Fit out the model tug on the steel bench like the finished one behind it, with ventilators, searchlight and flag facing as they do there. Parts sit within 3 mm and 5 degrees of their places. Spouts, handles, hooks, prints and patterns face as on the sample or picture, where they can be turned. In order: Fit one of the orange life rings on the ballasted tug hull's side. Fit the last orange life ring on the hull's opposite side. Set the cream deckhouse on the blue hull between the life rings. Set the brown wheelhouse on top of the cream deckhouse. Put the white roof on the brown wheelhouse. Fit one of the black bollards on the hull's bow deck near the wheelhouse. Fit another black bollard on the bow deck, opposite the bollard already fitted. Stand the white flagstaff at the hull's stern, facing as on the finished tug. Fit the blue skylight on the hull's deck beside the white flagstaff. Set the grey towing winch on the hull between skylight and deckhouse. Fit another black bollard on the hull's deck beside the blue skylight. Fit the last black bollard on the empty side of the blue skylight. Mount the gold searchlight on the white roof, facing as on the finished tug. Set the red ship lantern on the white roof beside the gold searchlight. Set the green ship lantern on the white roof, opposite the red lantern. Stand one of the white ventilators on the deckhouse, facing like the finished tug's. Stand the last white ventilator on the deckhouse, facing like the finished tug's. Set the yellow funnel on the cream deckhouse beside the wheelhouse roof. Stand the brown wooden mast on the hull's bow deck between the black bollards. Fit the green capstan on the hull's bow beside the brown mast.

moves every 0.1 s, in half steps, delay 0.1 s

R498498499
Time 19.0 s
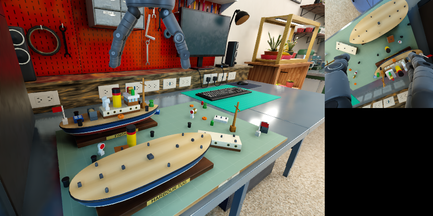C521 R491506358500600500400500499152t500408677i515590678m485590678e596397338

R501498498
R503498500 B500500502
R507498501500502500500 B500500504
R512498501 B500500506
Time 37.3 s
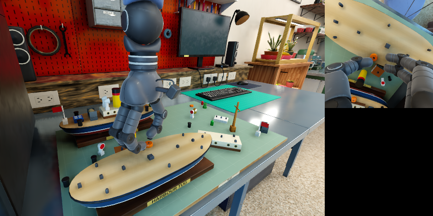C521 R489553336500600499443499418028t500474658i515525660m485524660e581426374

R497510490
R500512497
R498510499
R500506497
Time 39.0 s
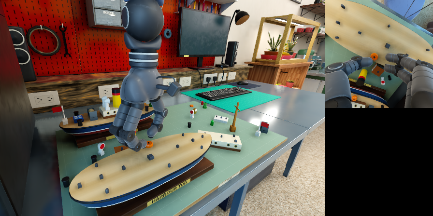C521 R490552338500600499443499418029t500473660i515525660m485524660e584425374

R546506610e570502501
R548508617501498498500
R549510619501496498500
R551510623503496500500
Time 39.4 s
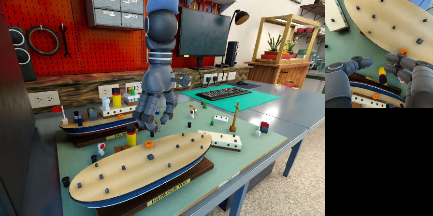C521 R499553360500600498444498417028t500474659i515525660m485524660e598426374

R551510623503496500500e551512499
R551510623503496500500e540508498
R547510621503496500500e531508499
R549510622503496500500e523512500
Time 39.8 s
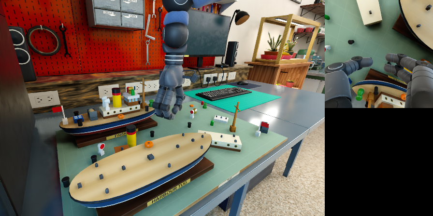C521 R509555386500600498447498415028t500474659i515525660m485524660e609428374

R549510622503494500500e517514501
R551510623e509514502
R549510619503496500500e499518504
R549510622503496500500e491518505
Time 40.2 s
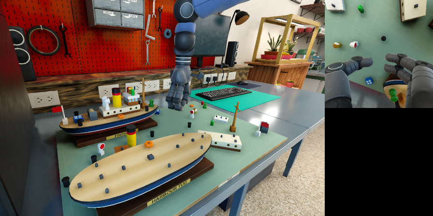C521 R520558412500600498450498414028t500474659i515525660m485524660e613430374

R547510621503496500500e479520507
R547508621503496500500e471522508
R544508616e469540511
R541508606e469548511
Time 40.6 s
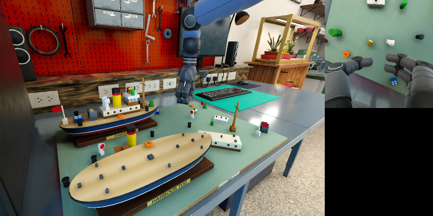C521 R531561438500600498452498412028t500474659i515525660m485524660e610433375

R535508586e467544510
R525508563
R514508541
R507510523
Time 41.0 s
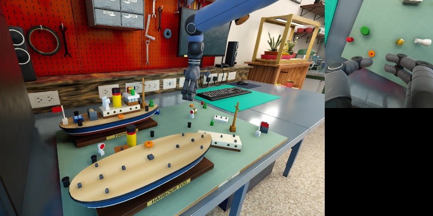C521 R539563457500600498453498412028t500474659i515525660m485524660e604440377

R504510511503498500500
R502508504
R500504500
hold
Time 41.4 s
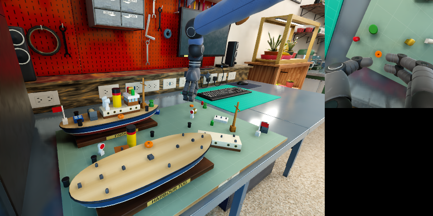C521 R540566462500600499453499411028t500474659i515525660m485524660e602442377

hold
hold
R500496497
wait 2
R500506497
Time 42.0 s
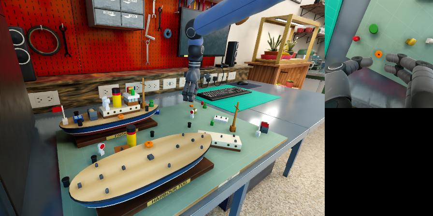C521 R540566462500600500453500412028t500474659i515525660m485524660e602442377

R501518498
R501532498
R498540499
R498532499
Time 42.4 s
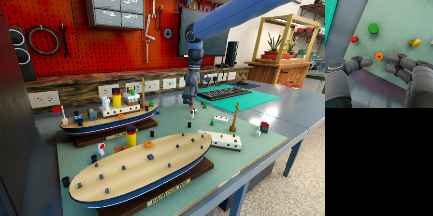C521 R540571462500600500453500412028t500474659i515525660m485524660e601445378

R500518497
hold
hold
Rt500504500i500495500m500496500
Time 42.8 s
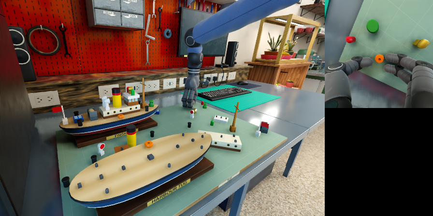C521 R540575462500600500453500411027t500474658i515525660m485524660e600448378

hold
Rm500496500
Rt500504500i500496500m500496500
Ri500496500m500496500
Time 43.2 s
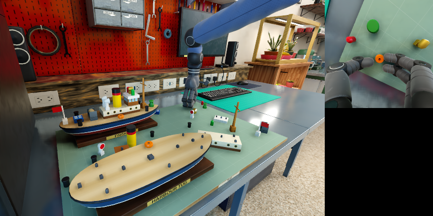C521 R540575462500600500453500411021t500477658i515520660m485520660e600448378

Rt500503500i500496500m500496500
Rt500504500i500496500m500496500
Ri500496500m500496500
Rt500499500i500501500m500496500
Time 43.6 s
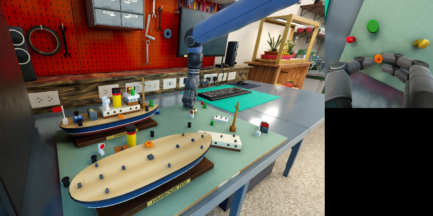C521 R540575462500600500453500412014t500479658i515517660m485516660e600448378

Ri500501500m500496500
Rm500496501
Rm500496501
Rm500496501
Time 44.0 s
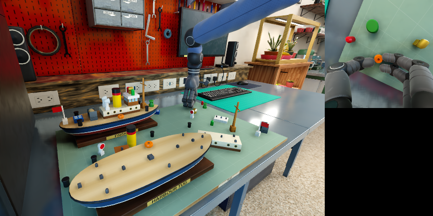C521 R540575462500600500454500411013t500478658i515517660m485512660e600448378

Rm500495500
R501500498501502498500t500503499i500498499m500499499
Rt500506499i500497499m500498499
Rt500507498i500496498m500498498
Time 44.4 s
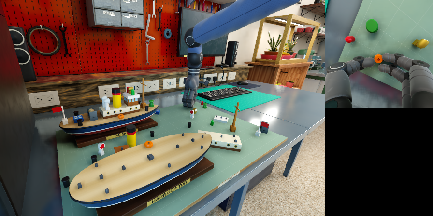C521 R540575462500600500453500412011t500479658i515517660m485509659e600448378

R502498497500500500500
Ri500494498m500498499
hold
hold
R501490496
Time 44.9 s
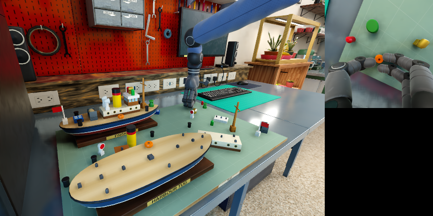C521 R540575462500600500453500412008t500481658i515518660m485507658e600448378

R501480493
R495464481i500494498
R490450461t500502499i500495498m500501501
R481446427e536462493
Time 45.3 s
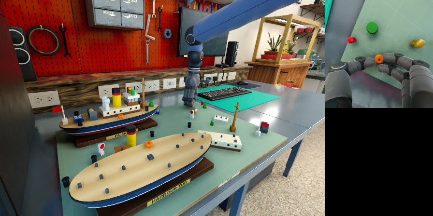C521 R540573462500600500453500412008t500482658i515518660m485507658e602446378

R473450398e549460490
R467462373498502499500e549472490
R465472363t500503499e542486492
R461478358497504500500i500495498m500499500e536490493
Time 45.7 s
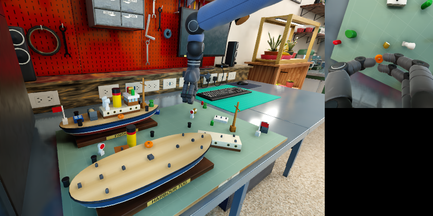C521 R535563442500600501452501412009t500481658i515518660m485507659e614437375

R462480361497504500500t500504499i500494498e528490494
R461478358497504500500t500504498e519490495
R461478358497504500500m500499499e510496497
R461480358497504500500t500505497i500493497m500498499e501496498
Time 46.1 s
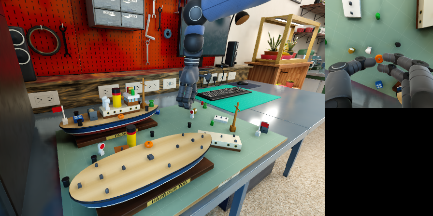C521 R527558413500600501450501413008t500482659i515517661m485507659e621433373

R460480357497504500500t500505498e490492500
R463480359497504500500
R461478358497504500500
R463480356497506500500
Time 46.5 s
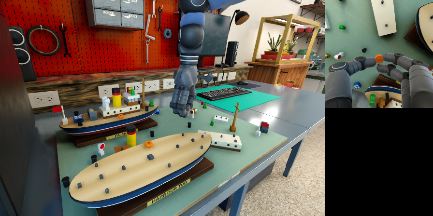C521 R521555388500600501448501415007t500482659i515518661m485505658e620431373

R460480357e451492505
R460480357496504499500e433458498
R457478357e422446495
R460482360498502499500e418464497
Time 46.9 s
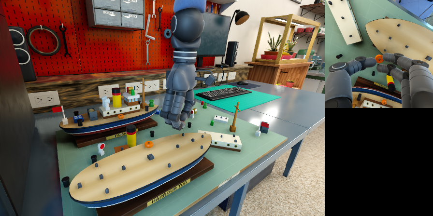C521 R512551355500600501445500417007t500482659i515518661m485505658e610426373

R464488365497502500500e422488500
R471498391497502500500
R477508416
R485518445
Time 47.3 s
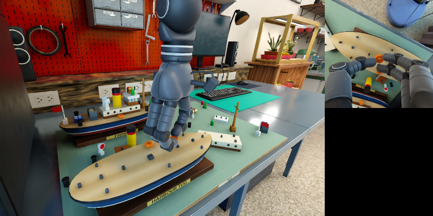C521 R506548332500600501444500417007t500482659i515518661m485505658e594420373

R490522467t500503498m500501501
R495518483t500502499i500494498m500502502
R497514490m500502501
hold
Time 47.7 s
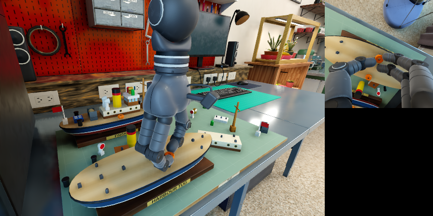C521 R503553322500600500443500418007t500482659i515517661m485506659e586424374

hold
hold
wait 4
R500500497
R500502497
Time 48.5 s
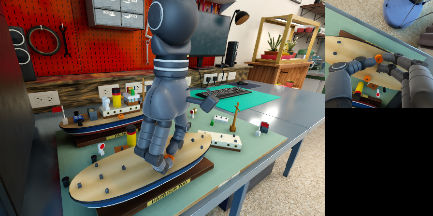C521 R503554322500600499443500418008t500482659i515517661m485507659e586425374

R500504497
R500506497
R500506497
R500504497
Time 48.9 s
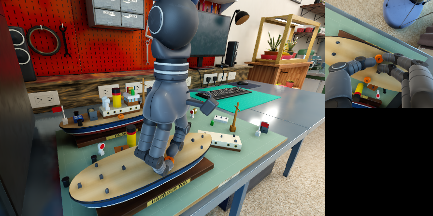C521 R503555321500600499443499418008t500481659i515517661m485507659e586426374

R500504497
R500508497i500495497
R500510497
R500508497t500503498
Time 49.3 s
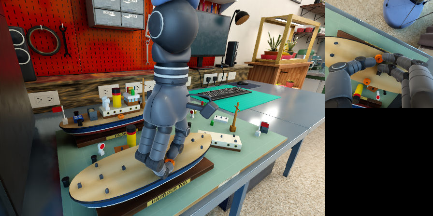C521 R503557321500600499443500418007t500481659i515516660m485507659e586427374

R500506497i500495498
R500504497e504502501
R500504497t500504499m500499500
hold
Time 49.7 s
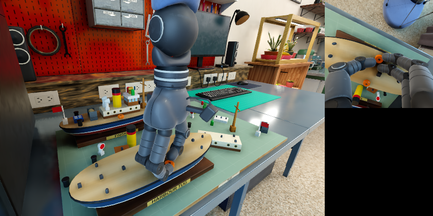C521 R503558321500600500443500418007t500482658i515517660m485507659e585427374

R498500499m500499499
R498498499t500505498i500494498m500499499
hold
R498498496
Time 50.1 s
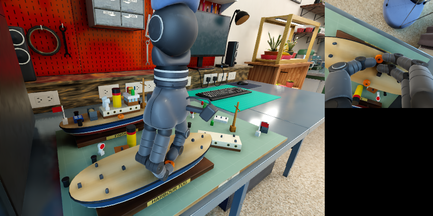C521 R503558322500600499443500418007t500482659i515517660m485506658e585427374

hold
hold
Rt500504498i500495498
Rt500501499i500498499
Rt500499500i500501500m500501500
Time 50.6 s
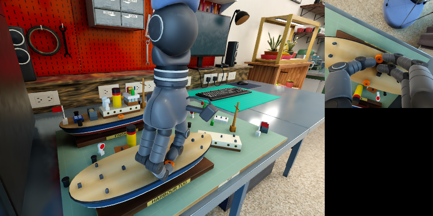C521 R503557321500600500443500418007t500482659i515517660m485506658e585427374

Rt500498500i500502500m500503500
Rt500497500i500503500m500504500
Rt500495500i500504500m500505500
Rt500490500i500510500m500515501
